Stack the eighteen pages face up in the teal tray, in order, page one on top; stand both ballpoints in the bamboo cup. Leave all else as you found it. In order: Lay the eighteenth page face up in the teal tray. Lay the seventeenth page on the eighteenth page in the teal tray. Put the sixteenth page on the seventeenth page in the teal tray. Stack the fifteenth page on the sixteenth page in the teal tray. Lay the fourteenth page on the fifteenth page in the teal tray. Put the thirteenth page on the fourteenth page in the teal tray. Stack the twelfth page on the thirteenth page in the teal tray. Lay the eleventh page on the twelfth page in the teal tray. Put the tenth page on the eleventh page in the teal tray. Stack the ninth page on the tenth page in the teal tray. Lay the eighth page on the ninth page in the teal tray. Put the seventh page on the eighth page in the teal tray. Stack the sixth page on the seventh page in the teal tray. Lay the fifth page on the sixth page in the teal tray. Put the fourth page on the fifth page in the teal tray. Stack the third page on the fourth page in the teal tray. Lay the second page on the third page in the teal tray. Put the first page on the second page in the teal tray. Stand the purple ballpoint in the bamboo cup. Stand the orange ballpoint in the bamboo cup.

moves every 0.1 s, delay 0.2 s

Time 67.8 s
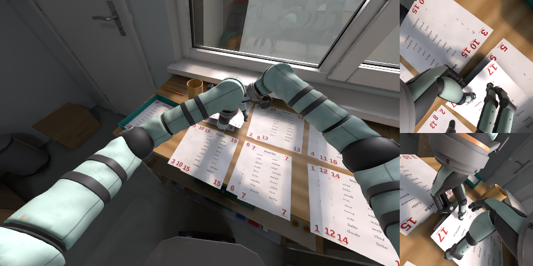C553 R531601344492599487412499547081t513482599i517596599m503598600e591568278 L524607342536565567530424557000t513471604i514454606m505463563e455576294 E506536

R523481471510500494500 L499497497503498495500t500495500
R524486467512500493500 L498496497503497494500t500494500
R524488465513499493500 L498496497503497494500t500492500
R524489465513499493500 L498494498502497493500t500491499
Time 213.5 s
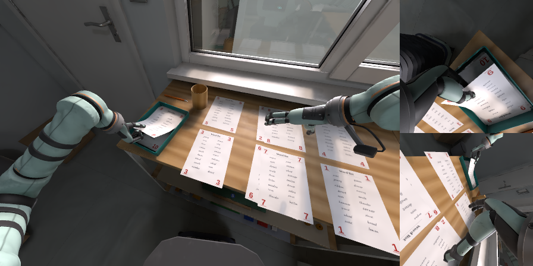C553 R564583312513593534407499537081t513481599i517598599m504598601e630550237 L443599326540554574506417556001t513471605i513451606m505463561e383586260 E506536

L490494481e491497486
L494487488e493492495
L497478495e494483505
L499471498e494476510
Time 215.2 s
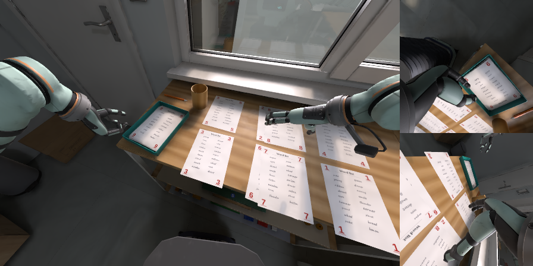C553 R564583312513593534407500537081t513481599i517598599m504598601e630550237 L438577319540554574506418556010t513477605i513445605m505463562e374565259 E506536

B503465450
L505497498 B503468454
B503477467
B501490485
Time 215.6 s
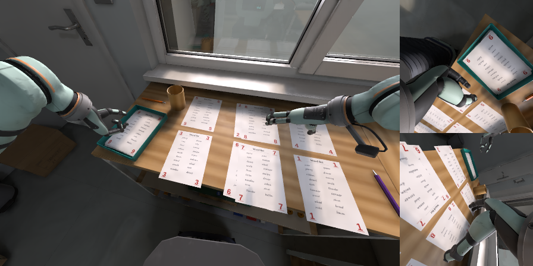C553 R565583312513593534407499537081t513481599i517598599m504598601e630550237 L439577318540554574506418556010t513477605i513445605m505463562e375565259 E506536

hold
hold
hold
hold
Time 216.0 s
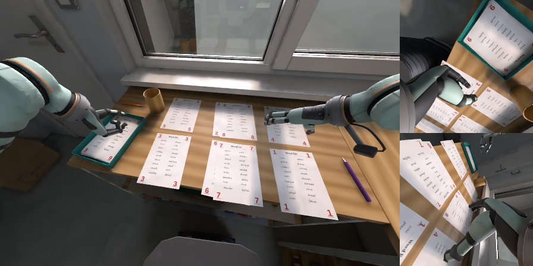C553 R563583312513593535407499537081t513481599i517598599m504598601e629550238 L438577318540554574506418556010t513477605i513445605m505463562e373565258 E506536

R504500499500500500500
hold
hold
R498498499
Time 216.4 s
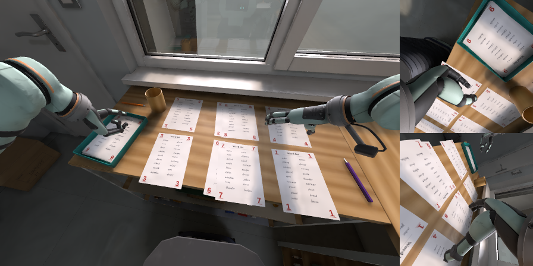C553 R564583312513593534407500537081t513481599i517598599m504598601e629550237 L438577318540554574506418556010t513477605i513445605m505463562e374565259 E506536

hold
R499500501499500500500t500498499i500502498m500502498 L504499499t500502500i500498500
R492504509494497503500t500497498i500503498m500503498 L522502498499499501500t500505500i500496500
R483508517488494505500 L542506497499497503500
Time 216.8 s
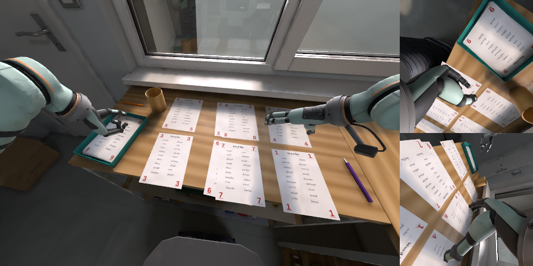C553 R564583312514593534407500537081t513481599i517598599m504598601e630550238 L438577318540554574506417556010t513477605i513445605m505463562e374565259 E506536

R479510522486493505500 L551508498499496504500t500503500e530498544
R478510523486493505500 L553508497498497503500e537501545
R478509521486493506500 L552507496498497502500e541500543
R478509520486493506500 L552506495499497502500e545500540
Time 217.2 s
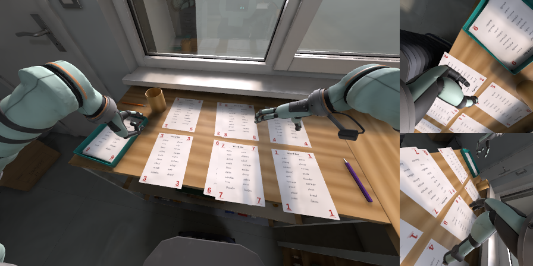C553 R558587319506598520405500530081t513478597i517600597m503601599e624556250 L453580318535556575507419558016t513481605i513441605m505463562e382564271 E506536

R478510521487493505500 L552507495499497503500e549499537
R479512520488494505500 L552507496498497503500e552499532
R482517516490495504500 L553507496498497503500e554499527
R485521511493497503500 L553507496499497503500e555499522
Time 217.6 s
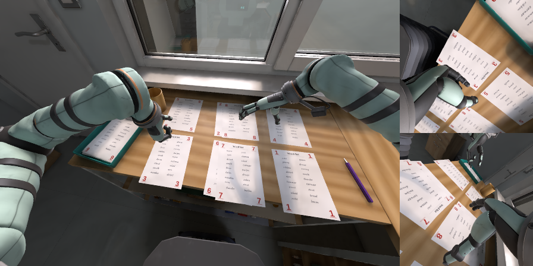C553 R547592328496600498402497519081t513478597i517601597m503601599e611561266 L476584317528559575508420560017t513481605i513441606m505463562e401562289 E506536

R489524505496499502500 L552507495499497502500e555500517
R493524501 L552507495498497502500e555501512
R495516500501500500500 L553507496498497502500e557500507
R497508500 L552507496499497503500e556501502
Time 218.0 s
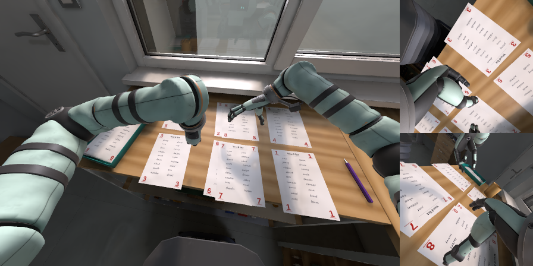C553 R540601333492598485401494515081t513478597i517601597m503601599e600566274 L499588315521563575509422562017t513481605i513441606m505463562e425560299 E506536

R499503499 L551508495499497503500
L550509496499497502500
L543512500499497501500
L533516504499498501500
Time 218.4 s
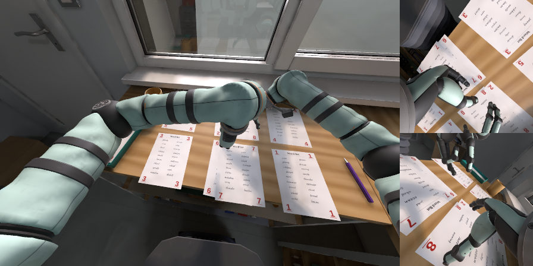C553 R539607333492599485401494514081t513478597i517601597m503601599e598569274 L521592314514565574510424565017t513481605i513441606m505463562e450559300 E506536

L520520508
L509521509
L503516507
L501508504
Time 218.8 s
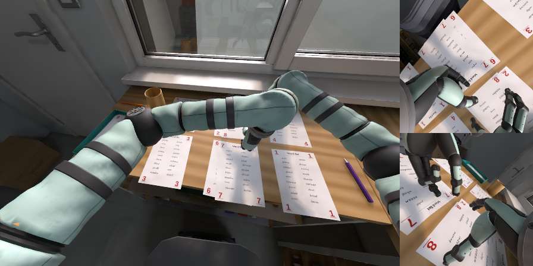C553 R539607333492599486401494515081t513478597i517601597m503601599e598569274 L536600316509567574509426566017t513481605i513441606m505463562e465562296 E506536

L500502501
L500500499500500500500
hold
L499498499
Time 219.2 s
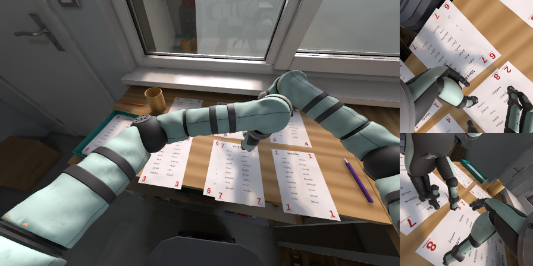C553 R539607333492599486401494515081t513478597i517601597m503601599e598569274 L537605319510567574509426566017t513481605i513441606m505463562e467566295 E506536

R499500499
R499507499
R499514499
R499513499
